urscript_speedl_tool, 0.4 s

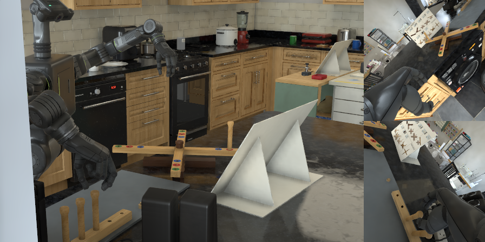R -210 471 1173, 0 100 0, 100 0 7, 29, tips 15 25 124, 24 69 125, 6 69 125, -10 40 66, -21 39 59. L -74 374 2271, 0 100 -1, -64 1 77, 49, tips 15 -15 124, 24 -79 125, 7 -79 126, -10 -40 66, -21 -39 59. Camera 625, 0 25 97, 100 -1 0

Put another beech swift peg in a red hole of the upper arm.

speedl(in_tool([-0.001, 0.000, 0.084, 0.00, 0.00, 0.00]), a=5) # right
rq_move(178) # right
set_thumb([0.000, 0.000, 0.000]) # right
set_index([0.000, 0.000, 0.000]) # right
set_middle([0.000, 0.000, 0.000]) # right
set_ring([0.000, 0.000, 0.000]) # right
set_little([0.000, 0.000, 0.000]) # right
speedl(in_tool([0.000, 0.000, 0.000, 0.00, 0.00, 0.00]), a=5) # left
rq_move(123) # left
set_thumb([0.000, 0.000, 0.000]) # left
set_index([0.000, 0.000, 0.000]) # left
set_middle([0.000, 0.000, 0.000]) # left
set_ring([0.000, 0.000, 0.000]) # left
set_little([0.000, 0.000, 0.000]) # left
